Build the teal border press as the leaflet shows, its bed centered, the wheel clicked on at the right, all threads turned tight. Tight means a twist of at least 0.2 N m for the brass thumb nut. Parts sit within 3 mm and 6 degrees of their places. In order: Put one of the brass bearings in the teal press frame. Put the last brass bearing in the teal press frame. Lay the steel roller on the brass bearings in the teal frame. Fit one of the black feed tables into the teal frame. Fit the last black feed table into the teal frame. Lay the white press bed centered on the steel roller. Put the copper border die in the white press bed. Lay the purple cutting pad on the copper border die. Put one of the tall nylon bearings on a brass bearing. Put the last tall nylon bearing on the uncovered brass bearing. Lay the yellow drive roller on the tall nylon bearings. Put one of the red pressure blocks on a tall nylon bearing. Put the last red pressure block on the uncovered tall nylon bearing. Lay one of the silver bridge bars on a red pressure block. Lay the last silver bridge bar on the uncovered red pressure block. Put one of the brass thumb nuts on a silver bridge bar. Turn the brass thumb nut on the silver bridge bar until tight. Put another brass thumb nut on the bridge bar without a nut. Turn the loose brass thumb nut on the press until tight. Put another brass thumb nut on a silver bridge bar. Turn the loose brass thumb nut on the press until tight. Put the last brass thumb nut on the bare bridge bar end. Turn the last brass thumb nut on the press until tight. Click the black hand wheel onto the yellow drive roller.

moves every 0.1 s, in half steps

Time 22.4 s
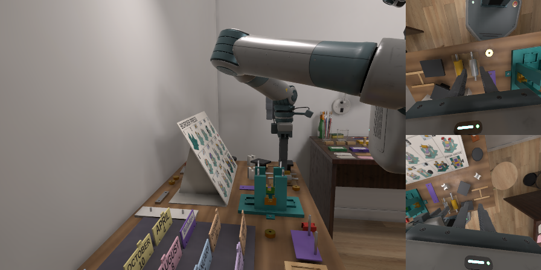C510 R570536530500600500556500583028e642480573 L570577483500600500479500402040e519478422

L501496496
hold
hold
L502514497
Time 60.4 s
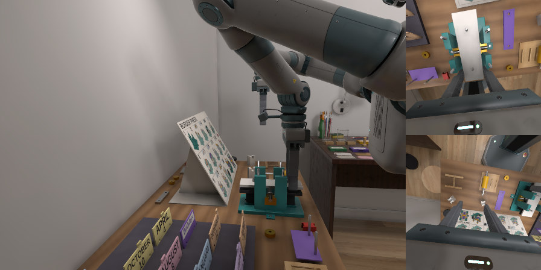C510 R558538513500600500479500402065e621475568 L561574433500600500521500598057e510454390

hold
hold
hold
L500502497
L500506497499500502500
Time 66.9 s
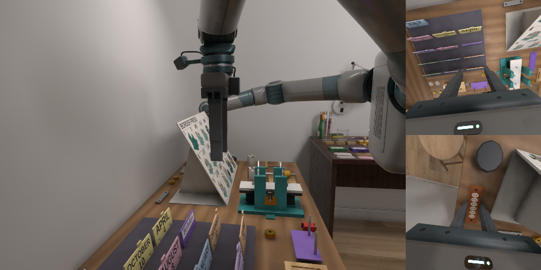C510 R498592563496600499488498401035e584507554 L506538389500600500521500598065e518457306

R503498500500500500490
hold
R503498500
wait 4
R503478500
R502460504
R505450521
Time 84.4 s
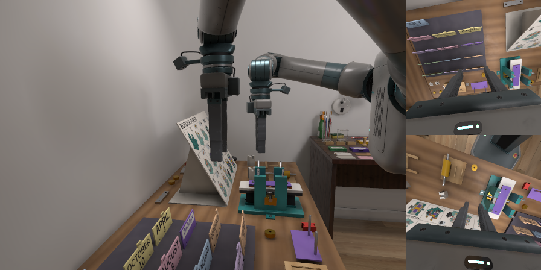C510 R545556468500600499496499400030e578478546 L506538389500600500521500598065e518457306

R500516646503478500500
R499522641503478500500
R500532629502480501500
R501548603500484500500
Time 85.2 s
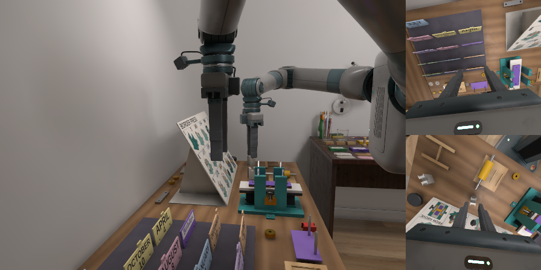C510 R544570500500600500513500401030e599491563 L506538389500600500521500598065e518457306

R502528501e496514499
R503510500500500500500e493500495
Re497500498
hold
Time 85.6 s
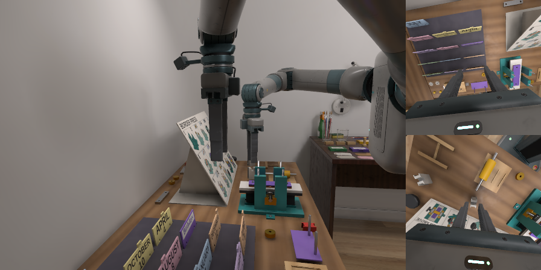C510 R544574500500600500513500401030e599492563 L506538389500600500521500598065e518457306

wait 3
R501500498
hold
hold
R501512498
R501526498
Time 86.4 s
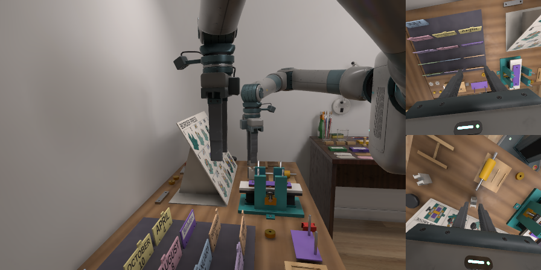C510 R544574500500600500513500401030e599492563 L506538389500600500521500598065e518457306

R501542498
R501548498
R501546498
R501538498
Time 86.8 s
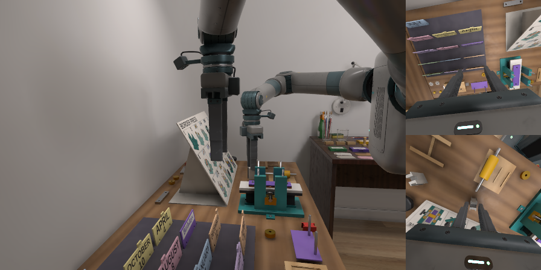C510 R544582499500600500513500401030e598497563 L506538389500600500521500598065e518457306

R503526500
hold
hold
hold
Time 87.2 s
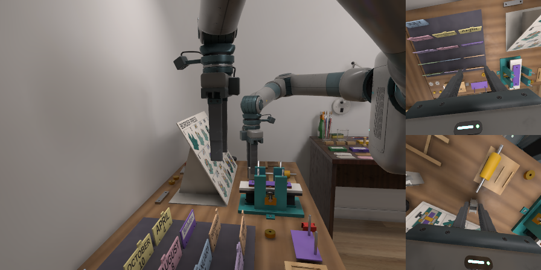C510 R544585499500600500513500401030e597499563 L506538389500600500521500598065e518457306

R503498500500500500470
hold
hold
hold
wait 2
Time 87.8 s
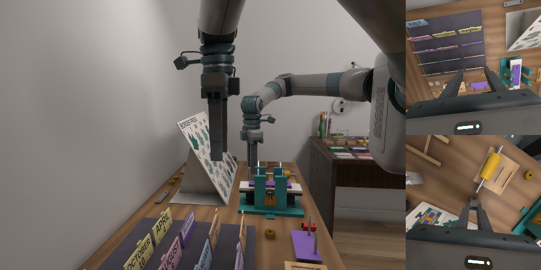C510 R544585499500600500513500401020e597499563 L506538389500600500521500598065e518457306

R501480498
R501458496
R502428487500502500500e495454494
R505406472500506500500
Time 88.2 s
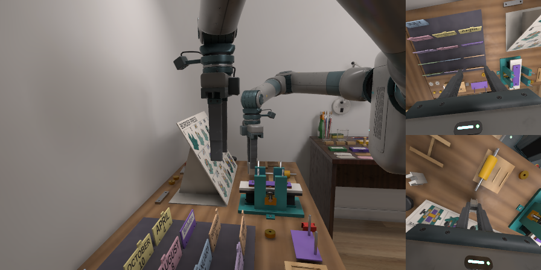C510 R544578498500600500512500401020e598496563 L506538389500600500521500598065e518457306

R506400443500510500500
R508408415500516500500
R510426392500518500500
R510442378500522500500
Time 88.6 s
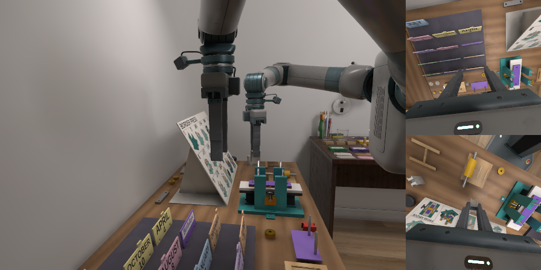C510 R545564485499600500504500400020e591486558 L506538389500600500521500598065e518457306

R513454370500524500500e407456423
R512460367500524500500e405454412
R512462367498524499500e411454408
R513462370498524499500
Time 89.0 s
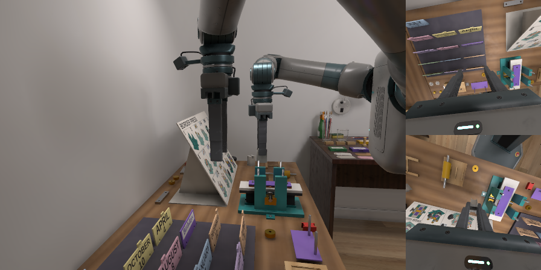C510 R546557463500600501490501401020e576478544 L506538389500600500521500598065e518457306

R513468384498522499500
R512474403498518499500
R508492432499512502500
R507508459499508502500
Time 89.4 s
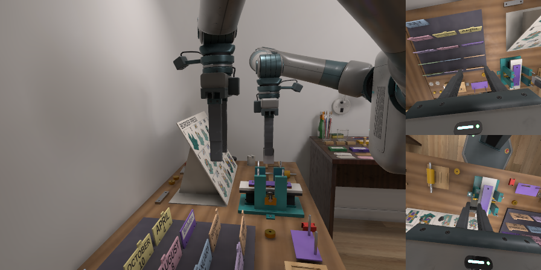C510 R548554448500600501480501402020e565473530 L506538389500600500521500598065e518457306

R504512481
hold
hold
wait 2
R503504502
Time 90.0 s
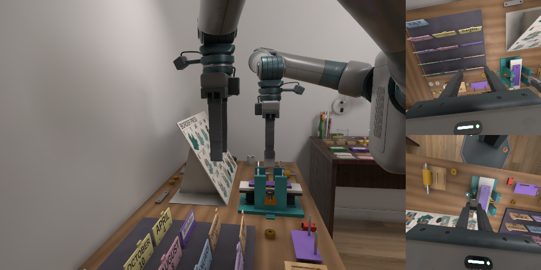C510 R548555446500600500479500402020e563474528 L506538389500600500521500598065e518457306

R503510502498500499500
R503512502
R503512502
hold
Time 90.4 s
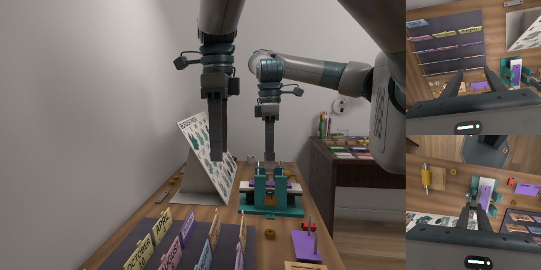C510 R548557446500600500479500402020e563475529 L506538389500600500521500598065e518457306

hold
hold
hold
R502512501
R502528501
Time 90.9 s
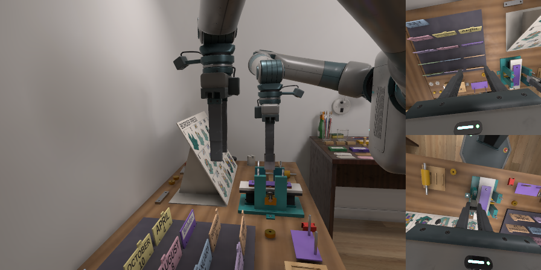C510 R548558446500600500479500402020e563476529 L506538389500600500521500598065e518457306

R502546501
R503558500
R502558501
R502550501
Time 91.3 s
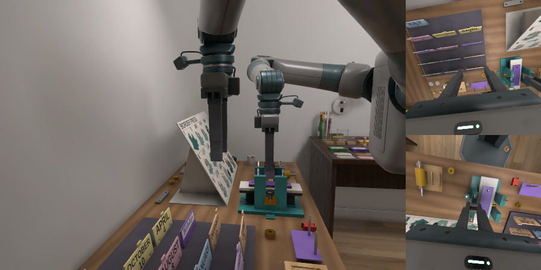C510 R548567446500600500479500402020e561482529 L506538389500600500521500598065e518457306

R502538501
R503526500
hold
R502506501
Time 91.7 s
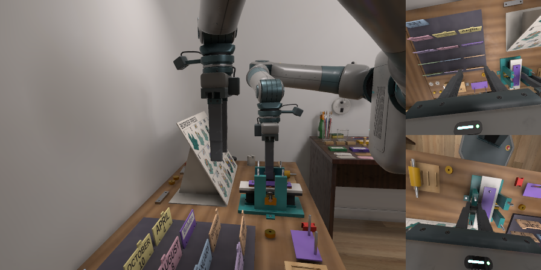C510 R548572446500600500479500402020e560486528 L506538389500600500521500598065e518457306

hold
hold
R502500501500500500510
R502500501500500500508
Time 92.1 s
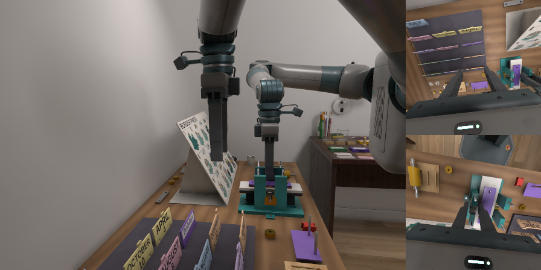C510 R548572447500600500479500402029e560486529 L506538389500600500521500598065e518457306

hold
R504498501
R504488501e503486500
R504468501
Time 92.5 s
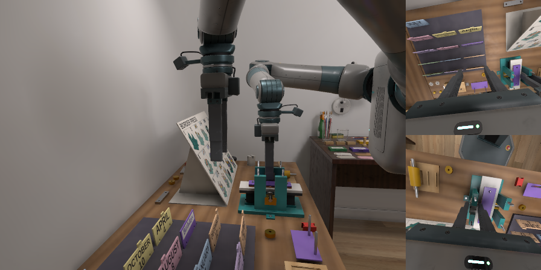C510 R548572446500600500479500402028e560486528 L506538389500600500521500598065e518457306

R503440502
R502412504
R503406517500496500500
R504418539500492500500
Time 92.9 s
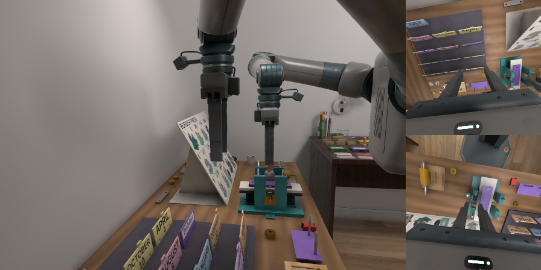C510 R548561447500600500480500402028e563478529 L506538389500600500521500598065e518457306

R505448569500484500500
R508482601500478500500
R508506625500472500500e588526601
R509520638500470500500e599536603
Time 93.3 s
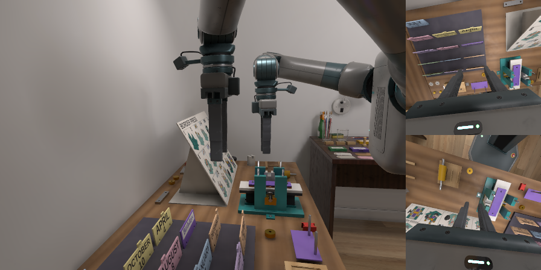C510 R548555461500600499490499400028e574477542 L506538389500600500521500598065e518457306

R508524642500468500503e605538598
R508526642500468500500e609540591
R508526642502468501500
R509526643502468501500
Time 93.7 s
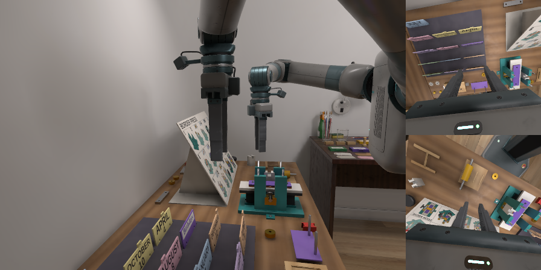C510 R549560487500600499511499401031e592483558 L506538389500600500521500598065e518457306

R508526645502466501500
R508526645503466500500
R508526642503466500500
R508526642503468500500e594528537
